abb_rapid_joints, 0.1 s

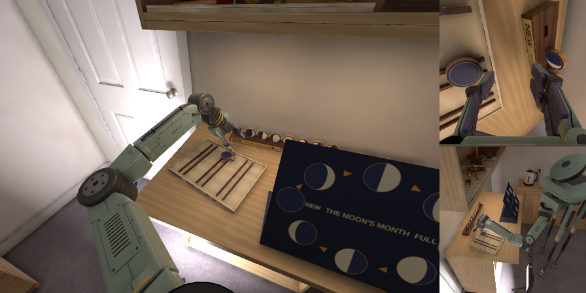R joints -33 86 73 91 -100 -74 92, 787 -243 71, 9 -57 -81, 49 -69 53, 58. Torso joints 600. Base. Camera 239 -23 511, 75 -21 -63, -26 -96 0
MoveAbsJ [-33.0,85.6,73.4,90.9,-100.4,-74.2,92.0], vmax, fine, tool0;
g_MoveTo 58.4;
Set_torso [599.8];
Set_base [0.0,0.0,0.0];

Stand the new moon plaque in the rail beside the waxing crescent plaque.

MoveAbsJ [-32.6,85.9,73.5,85.1,-109.1,-81.3,79.7], vmax, fine, tool0;
Set_torso [601.9];
